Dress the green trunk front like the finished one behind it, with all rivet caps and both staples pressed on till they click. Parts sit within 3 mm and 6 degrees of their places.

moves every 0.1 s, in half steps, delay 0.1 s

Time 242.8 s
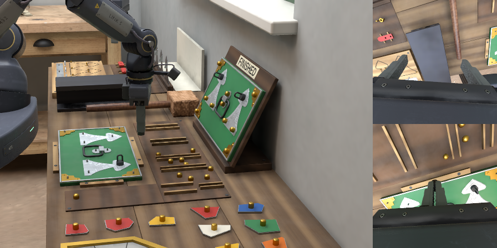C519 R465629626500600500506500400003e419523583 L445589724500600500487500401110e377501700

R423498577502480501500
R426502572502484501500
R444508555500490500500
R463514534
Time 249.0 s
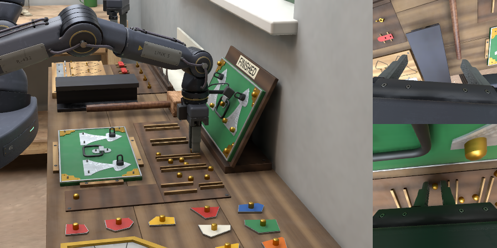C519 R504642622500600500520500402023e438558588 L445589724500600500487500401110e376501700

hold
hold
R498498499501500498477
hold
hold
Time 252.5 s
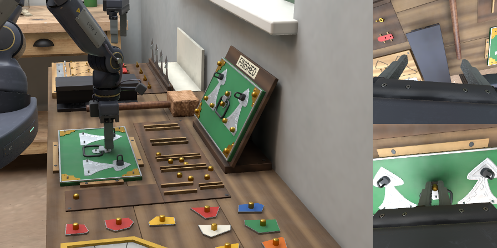C519 R448640619500600500521500402012e417521580 L445589724500600500487500401110e376501700

R498512499
R498512499
R498516499
hold
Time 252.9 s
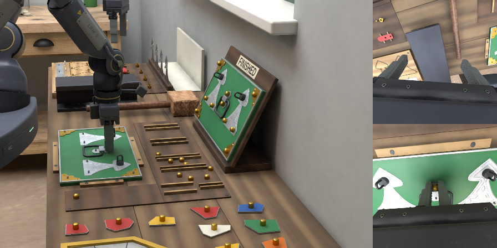C519 R448641619500600500521500402012e417521580 L445589724500600500487500401110e377501700

R498510499500500500500
R498502499
R498500499
hold
R498498499
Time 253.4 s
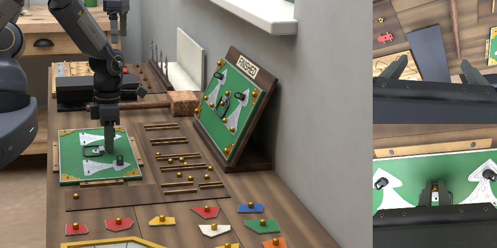C519 R448641619499600500521500402012e417521580 L445589724500600500487500401110e377501700

hold
hold
R498498499500500500511
hold
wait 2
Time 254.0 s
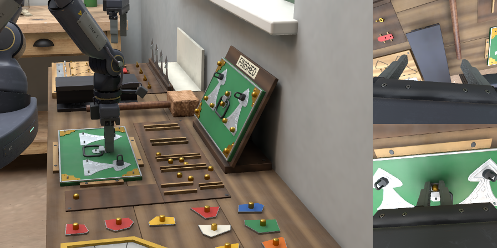C519 R448641619499600500521500402023e417521580 L445589724500600500487500401110e376501700

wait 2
R499488497
R499466497
R514450485
R540448465
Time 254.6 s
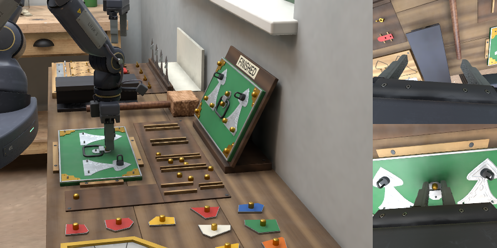C519 R449635618500600500521500402023e415519578 L445589724500600500487500401110e376501700

R565460443
R578480433
R584494427
R586500428
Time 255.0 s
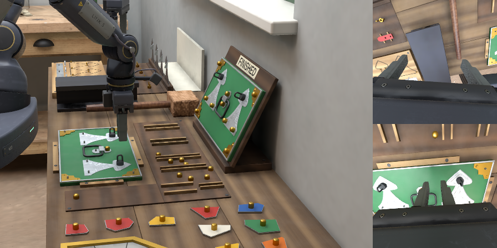C519 R462630607499600500521500402023e417521568 L445589724500600500487500401110e376501700

R583500429
R584498427499502497500
R583500429
R582504430
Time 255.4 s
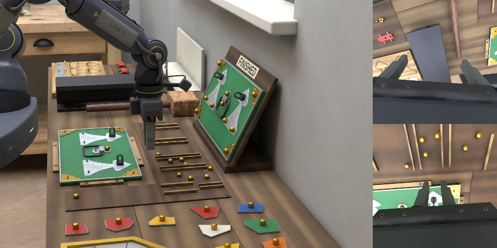C519 R480630592500600500520500402023e423528562 L445589724500600500487500401110e376501700

R568512441
R546522458
R521520480
R507510492
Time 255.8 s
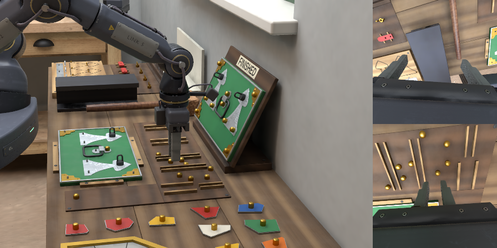C519 R493633582500600500520500402023e428536559 L445589724500600500487500401110e376501700

hold
R498500499
hold
hold
R498508499
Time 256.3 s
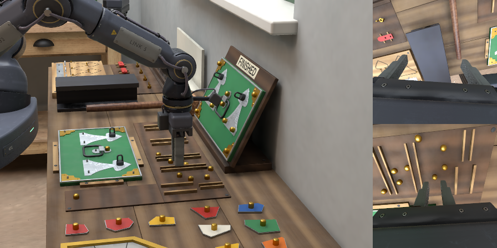C519 R493634581500600500520500402023e429536559 L445589724500600500487500401110e376501700

R498520499
R498530499
R498532499
R498528499
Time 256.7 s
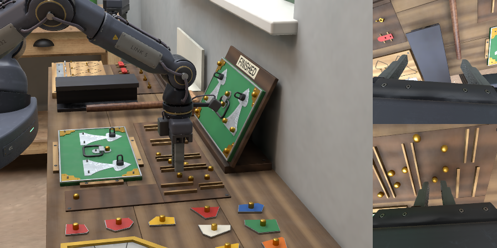C519 R493639581500600500520500402023e430539560 L445589724500600500487500401110e376501700

R498522499e510518492
Re507512492
hold
hold
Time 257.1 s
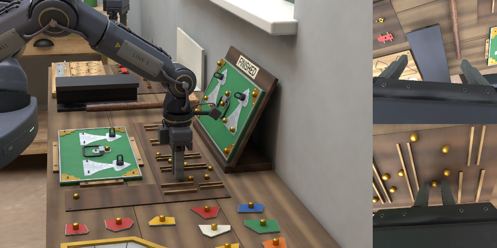C519 R493642581500600500520500402023e431541559 L445589724500600500487500401110e376501700

R498498499
R498500499500500500477
hold
hold
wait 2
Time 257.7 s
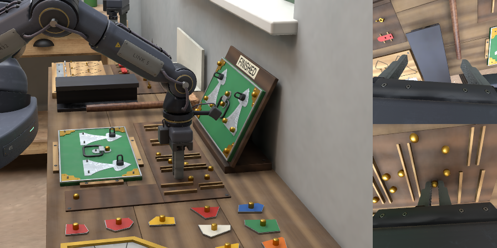C519 R493643581500600500520500402012e431541559 L445589724500600500487500401110e376501700

R498498499
R498494499
R498476499
R493456503
R473444514
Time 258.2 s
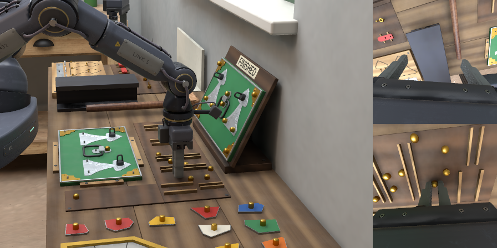C519 R493640581500600500520500402012e430538559 L445589724500600500487500401110e376501700

R449442530
R425460546
R414482553
R408496556
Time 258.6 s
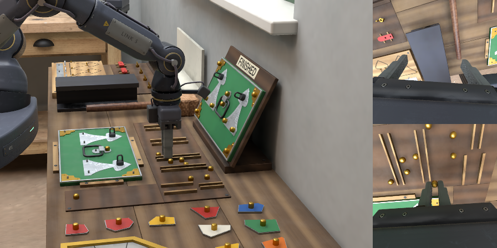C519 R482631588500600500520500402012e422527561 L445589724500600500487500401110e376501700

R408498556
R408498556
R408500556
R408500556
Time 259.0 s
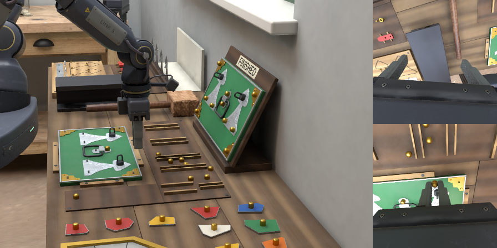C519 R464630600500600500520499402012e416519566 L445589724500600500487500401110e377501700

R405500557
R409500555
R415504552
R437512539
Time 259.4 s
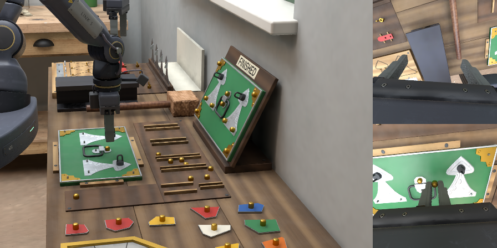C519 R446631612500600500520499402012e410514574 L445589724500600500487500401110e377501700

R460518523
R483514509
R492506502
hold
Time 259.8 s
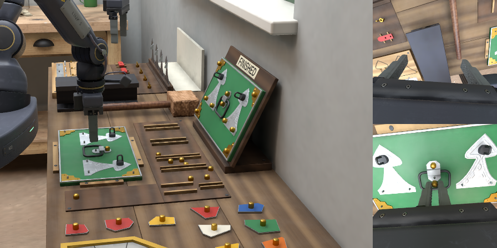C519 R439634617500600500520500402012e410514578 L445589724500600500487500401110e377501700

hold
R499506497
R499514497
R499520497
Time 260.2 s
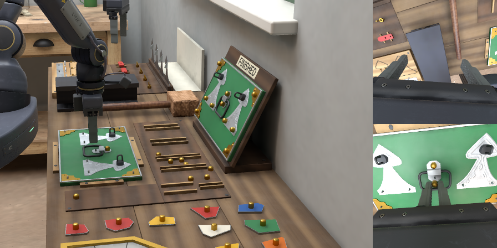C519 R439635617500600500520500402012e410514578 L445589724500600500487500401110e377501700

R499520497
R498518499
R498516499
R498514499
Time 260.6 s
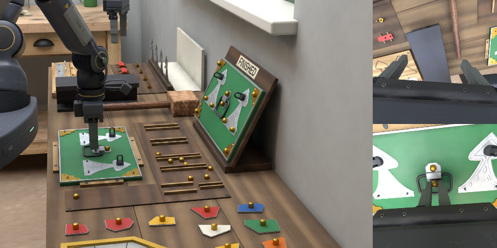C519 R439639617500600500520500402012e413516580 L445589724500600500487500401110e377501700

R498512499
R498510499
R498514499
hold
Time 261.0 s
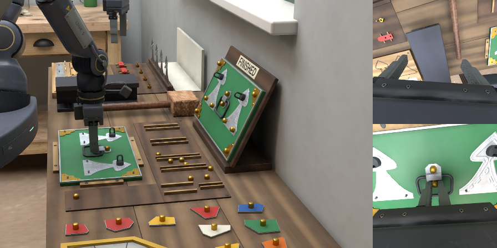C519 R439641617500600500520500402012e413517581 L445589724500600500487500401110e377501700

hold
R497506498
R497500498
hold
R497498498
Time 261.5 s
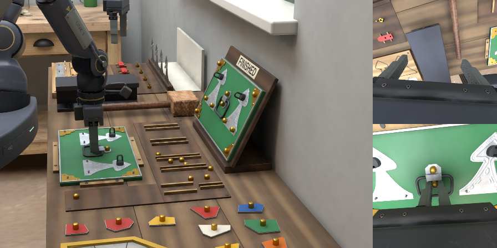C519 R439641617500600500520500402011e413517581 L445589724500600500487500401110e377501700

hold
hold
R497498498502498501511
hold
R497498498500500500500
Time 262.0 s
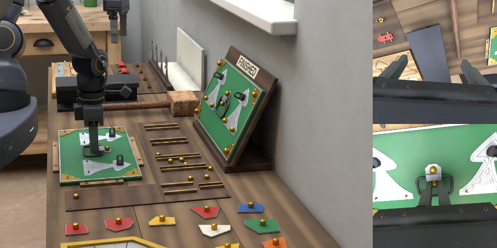C519 R439641617500600500521500402011e413517580 L445589724500600500487500401110e376501700

hold
R498498499
hold
R500488500
